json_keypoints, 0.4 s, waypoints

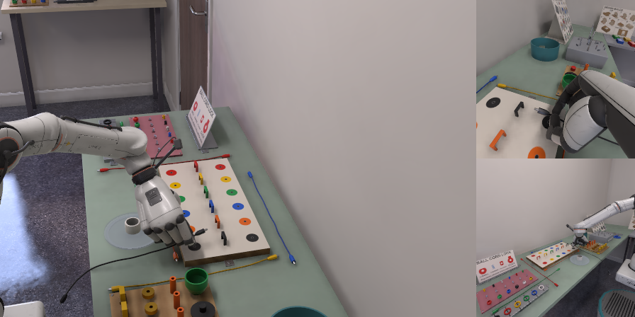R 567 196 50, 44 -1 -90, -1 -100 1, 0, tips 25 56 155, 27 74 157, 9 64 89, -14 61 80, -31 60 72. Base. Camera 350 -898 1002, 25 81 -53, 96 -27 4
{"arm": {"points": [514.1, 197.9, 157.9, 567.0, 206.2, 50.0, 566.8, 186.2, 50.2], "thumb": [25.3, 55.6, 154.9], "index": [27.0, 74.2, 157.0], "middle": [9.3, 64.0, 88.9], "ring": [-14.5, 61.1, 79.7], "little": [-31.2, 59.6, 72.4]}, "base": [0.0, 0.0, 0.000]}

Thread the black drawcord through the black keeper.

{"arm": {"points": [538.3, 196.5, 127.4, 592.0, 206.8, 20.1, 592.1, 186.1, 20.2], "thumb": [25.3, 64.8, 150.0], "index": [28.2, 65.2, 152.0], "middle": [9.2, 63.4, 89.7], "ring": [-14.1, 60.4, 80.6], "little": [-30.3, 58.6, 72.8]}, "base": [0.3, -0.7, 0.000]}
